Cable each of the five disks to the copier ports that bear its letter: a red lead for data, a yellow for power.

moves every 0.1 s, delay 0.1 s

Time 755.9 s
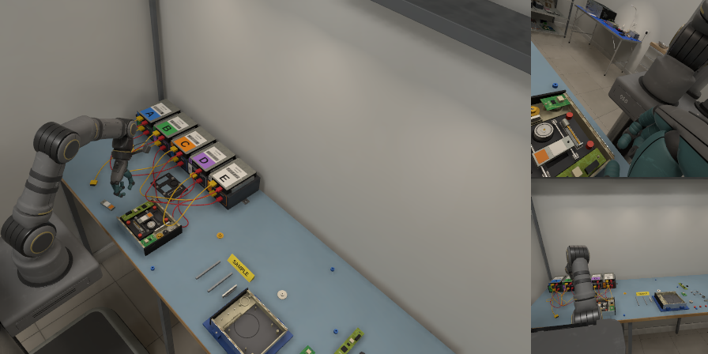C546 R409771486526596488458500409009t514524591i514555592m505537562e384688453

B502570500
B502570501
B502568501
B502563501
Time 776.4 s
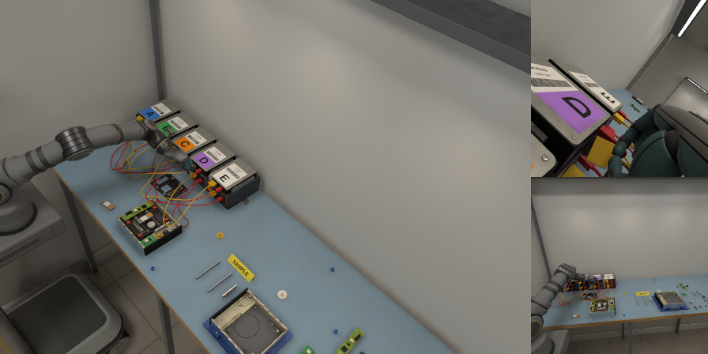C546 R459779524544589489570458442000t514530590i516542592m505537553e382716481

hold
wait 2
R502501503
R503501504
R504501504
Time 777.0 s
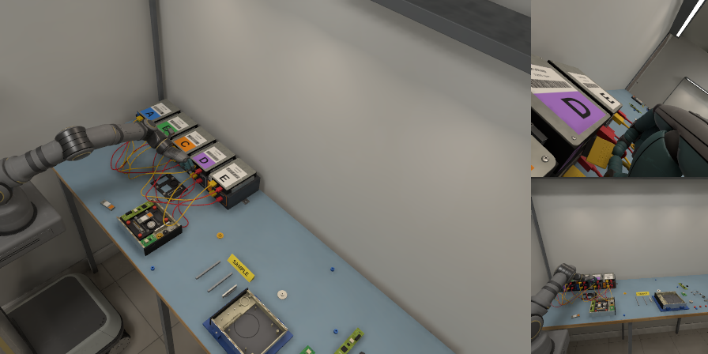C546 R459779524545589489569458441000t514530590i516542592m505537553e382716481

R504500505
hold
hold
hold
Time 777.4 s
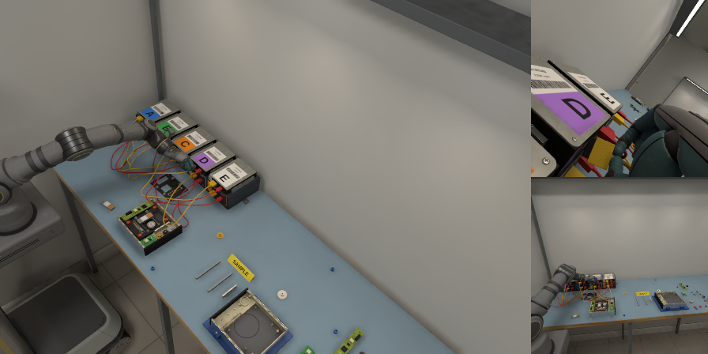C546 R459779524544589489569458441000t513530590i516542592m505537553e382716481

hold
R504501505503499503500
R504501504507499507500
R504501504513500513500
R504501504517500518500t502506498
R504501504521500521500
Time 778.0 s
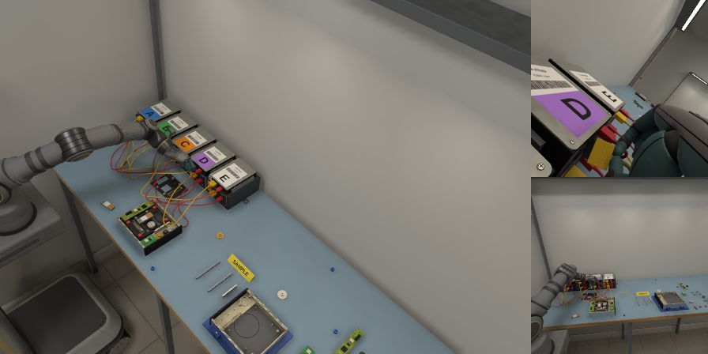C546 R459779524540591494572465440000t513530590i516542592m505537553e382715479

R504501504523499522500
R503501504524499522500
R503500504524499523500
R503500505523499523500
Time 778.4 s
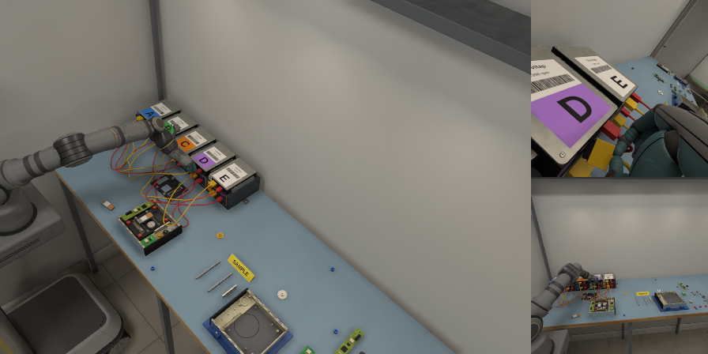C546 R459780524520597514576494435000t513531590i516542592m505537553e384714472

R503501505523500523500
R503501505520500519500
R503501505516500515500
R502501506511499510500
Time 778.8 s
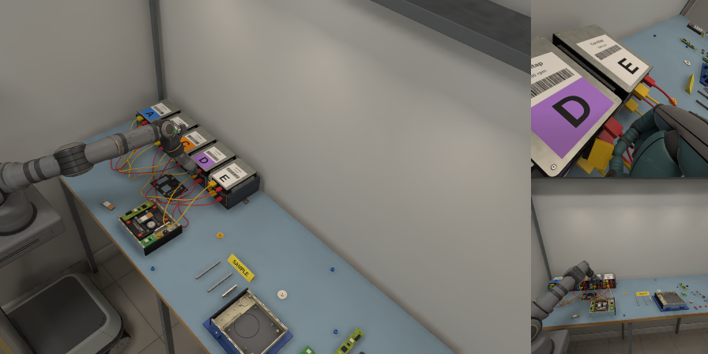C546 R459780524498593536573526437000t513531590i516542592m505537553e386717465

hold
hold
hold
hold
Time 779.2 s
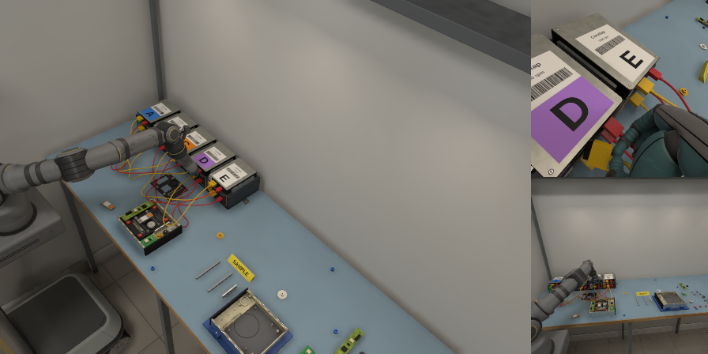C546 R459780524491589544571537440000t513531590i516542592m505537553e387719463

hold
hold
hold
hold
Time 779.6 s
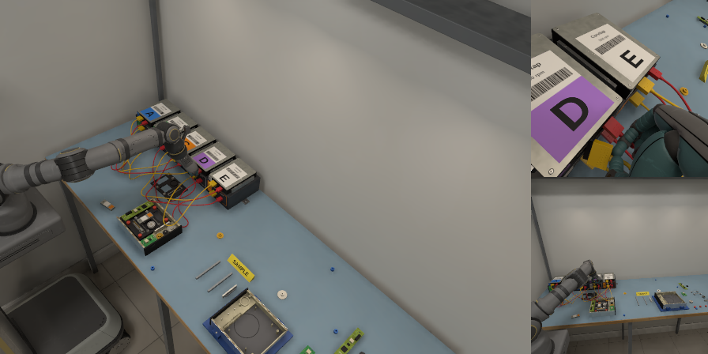C546 R458780524490589545571537440000t513531590i516542592m505537553e387719463

R501502505499498502500t503507497i502493495
R500503505497497504500t503508496i502492494
R498503503494494507500
R497503500493494508500
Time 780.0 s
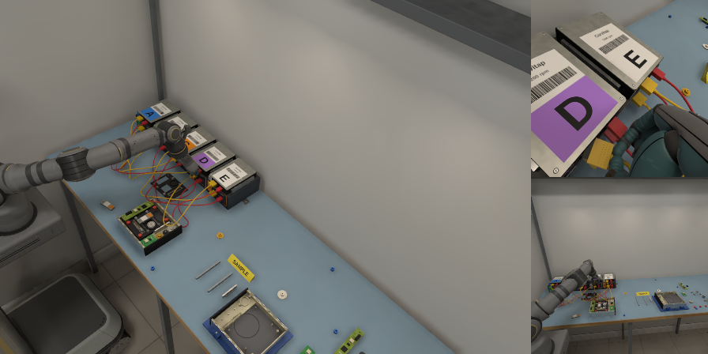C546 R459780525488589543571538441000t513531590i516542592m505537553e387720464

R497502500494495507500
R497502500496498505500
R496501500500505502500
R496501500502511499500
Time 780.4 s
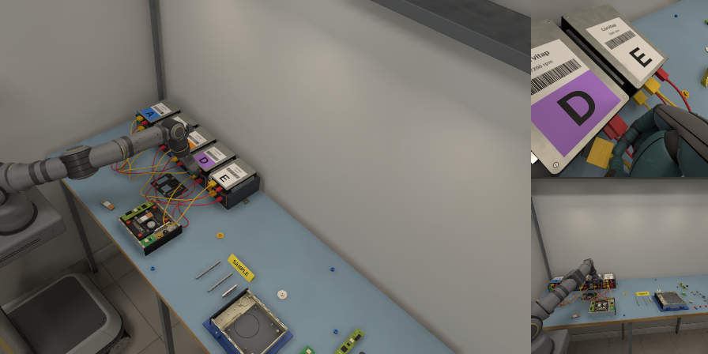C546 R458780525481591537571539442000t513531590i516542591m505537553e388722468

R496501500504516498500
R496501500504518497500
R496501501503517498500
R496501503502515499500
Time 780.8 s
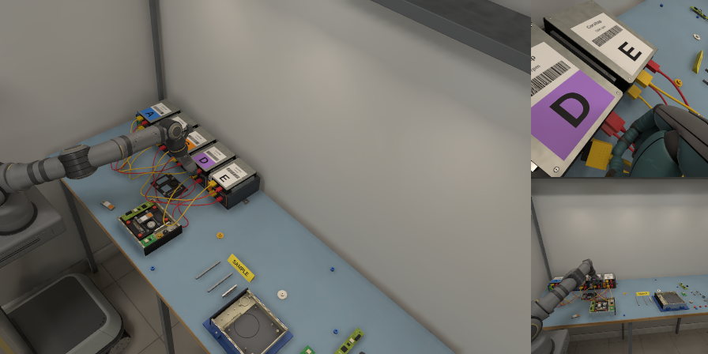C546 R457780525489590543563539433000t513531590i516542591m505537553e387721467

R497500505
R498500506t502507497i501493495m500501499
R499500506t502504498i501495497
R500500505500500500500t502505498i501494496
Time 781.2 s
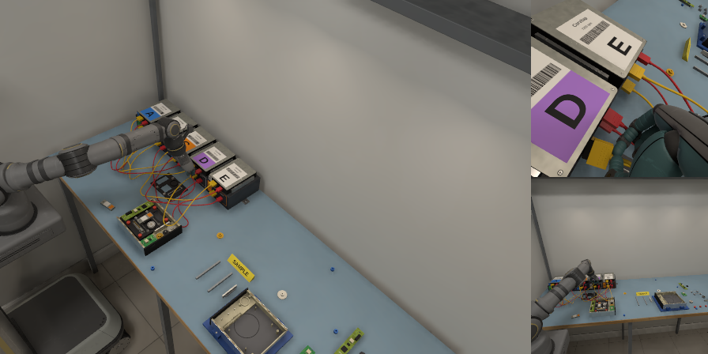C546 R456780526494589544556540427000t513531590i517542592m505538553e387720468

R500500504500499500500
Rt502507497i501493495
Ri502492495
R501500502t503508496
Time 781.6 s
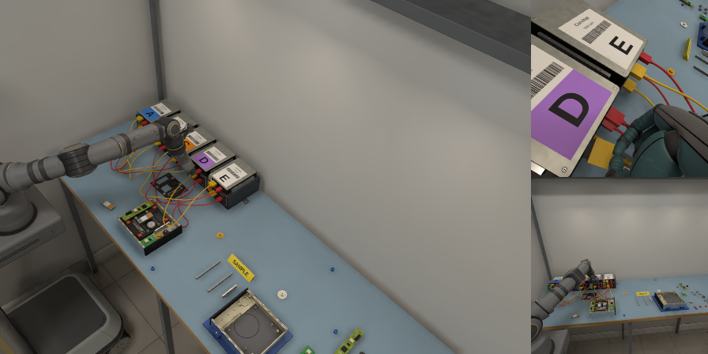C546 R456780527494589544556540427000t513531590i517542592m505538552e387720468

hold
hold
R499500501
R498500499
R497500498
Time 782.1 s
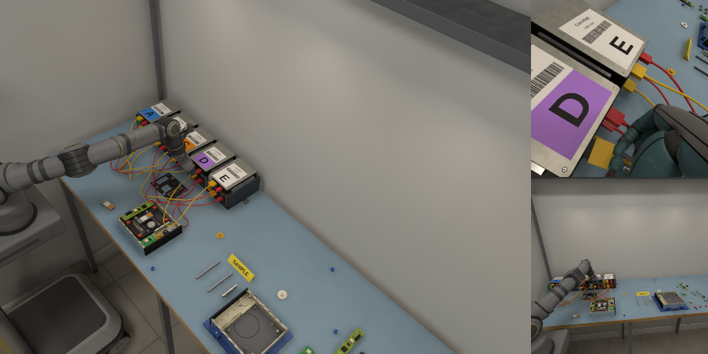C546 R456780527494589544556540428000t513531590i516542592m505538552e387720468

R496500497
Rt503507497i502493495
R498499497t502504498i501495497
Ri501496497m500499501
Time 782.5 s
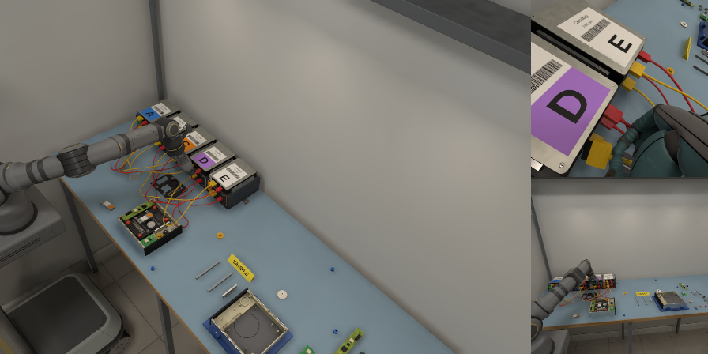C546 R455780526494589545556540428000t513531590i516542592m505538552e387719467

Rm500499502
hold
hold
R499500499
R498500498499500499500
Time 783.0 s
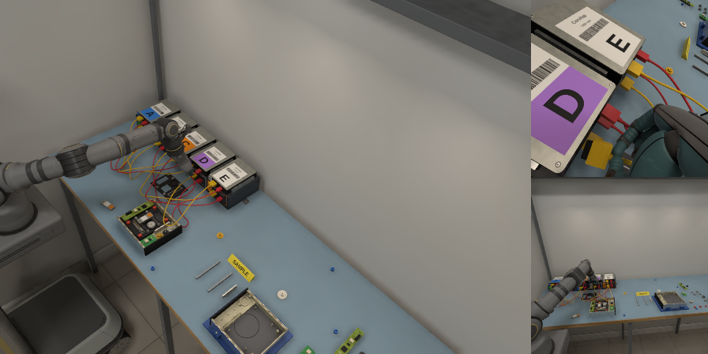C546 R455780526494589544556540428000t513531590i516542591m505537554e387719466

R498499498495499495500
R498498498490497491500
R499497498484496485500
R499497499480495481500e493489513
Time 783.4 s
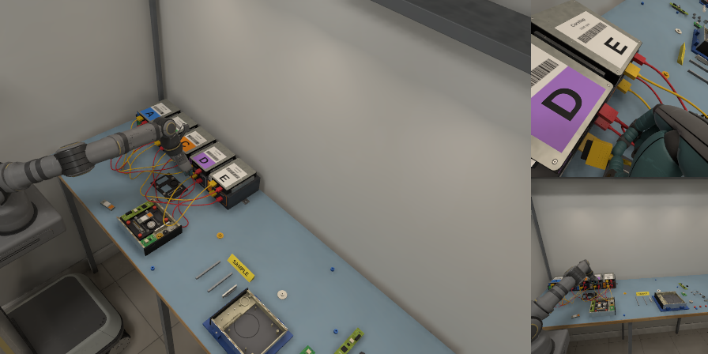C546 R454780525498592539559533426000t513531590i516542591m505537554e386717466

R500497499478495478500
R500497500478495477500
R501498500479496475500
R501498499480496475500
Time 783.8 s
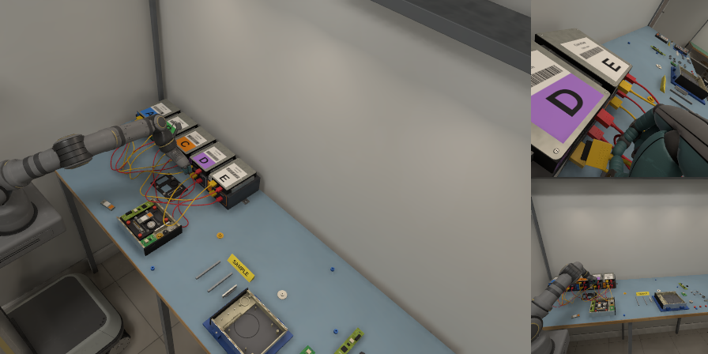C546 R455780524517597519567503426000t513531590i516542591m505537554e384714470

R501498499481497475500
R500498499483497476500
R500498499487498480500
R500499500491498485500
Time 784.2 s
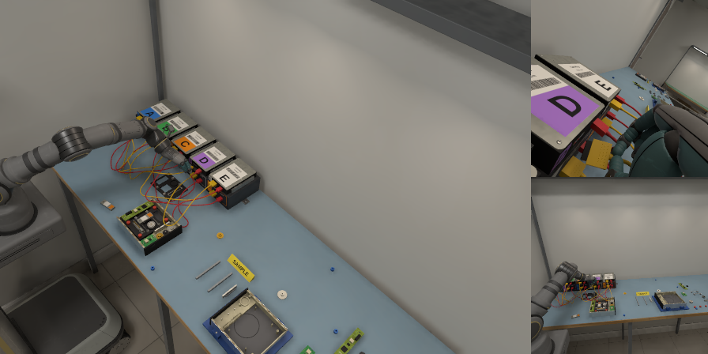C546 R456779523541591501566472430000t513531590i516542591m505537554e382712476

R500500500495499491500
hold
hold
hold
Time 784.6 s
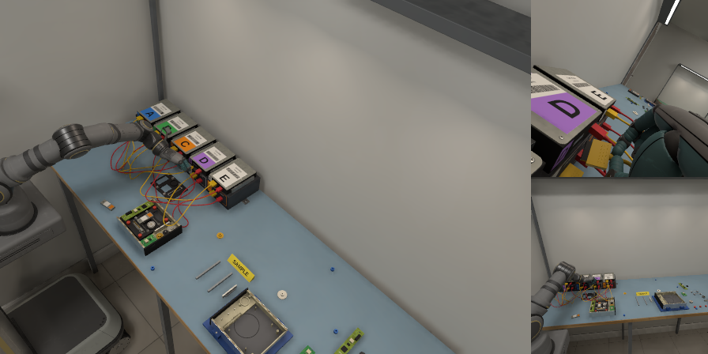C546 R456779523550587496563461433000t513531590i516542591m505537554e381713480

hold
R501499500
R502499501501501500500
R502499501501501499500
R502499501502502499500
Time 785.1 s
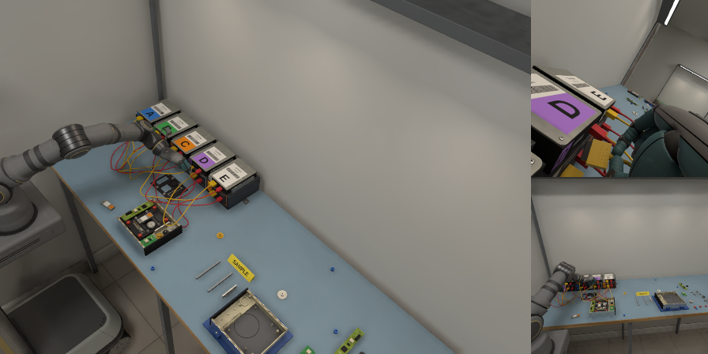C546 R456779523550586496563461433000t513531590i516542591m505537554e381713480

hold
hold
hold
hold
R500500501
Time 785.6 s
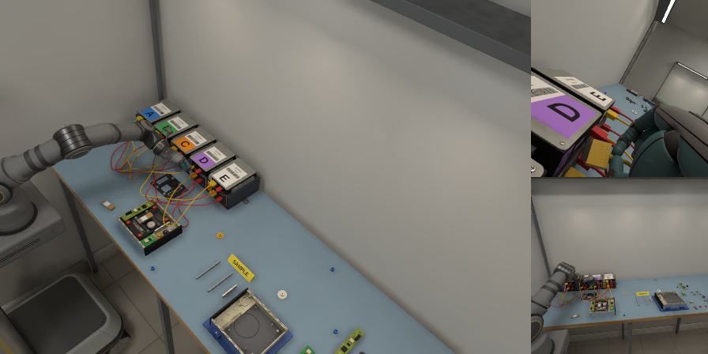C546 R457779523551586497562461431000t513531590i516542591m505537554e381713480

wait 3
Rt502503499m500500501
hold
R501500501i501496498
Rm500500501
R502500502
R502500502m500500501
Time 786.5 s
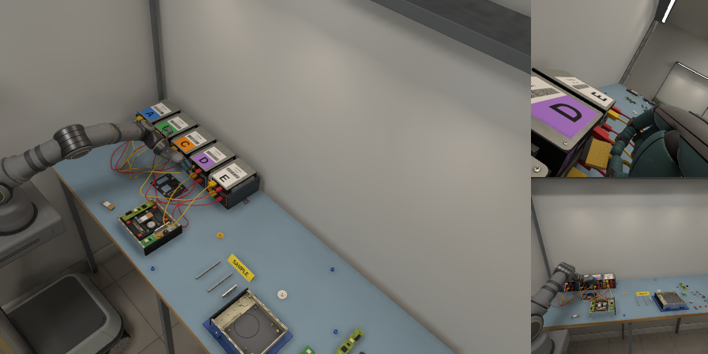C546 R457779524551586497562461431000t513531590i517541592m505537555e381714481

R503500502
hold
hold
R502500500m500500501
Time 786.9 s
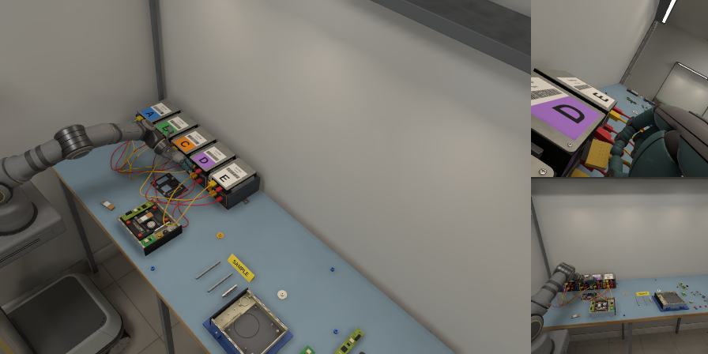C546 R458779524551586497562461431000t514530591i518541592m505537556e381715481

hold
hold
hold
R501500501502500499500t502505498i500495497m500500499
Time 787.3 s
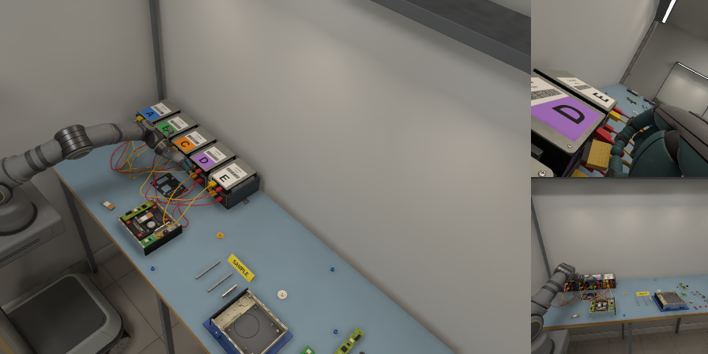C546 R458779524551586497562461431000t514530591i518541592m505537557e381715481

R501500501503500498500t502507497i500494496m500500498
R501500502505500497500t502508496i500493495
R501501502506501496500t501509496m500500498
R501500502506502497500i501492494m500500498
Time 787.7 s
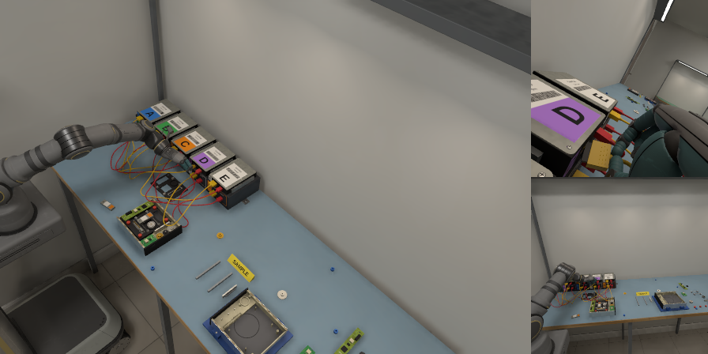C546 R458779525552585499561462430000t513531590i516541592m505537555e381714481

R500499501505504497500
R500499501504510497500
R500500501505516496500m500501499
R499501502505520496500
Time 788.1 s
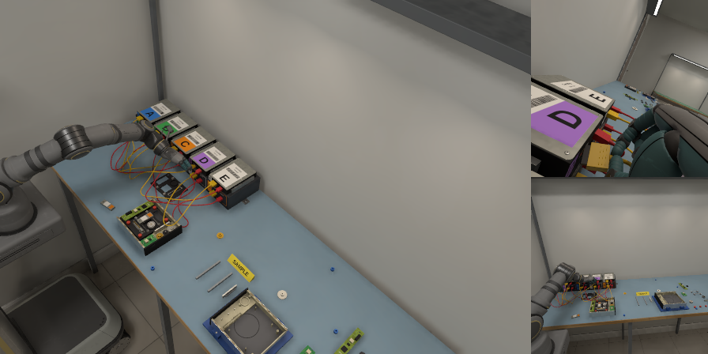C546 R458779525555583501556464425000t513531590i517541592m505537553e381714481

R499501503504521496500
R499501505503518497500
R499501506501514498500
R500500507
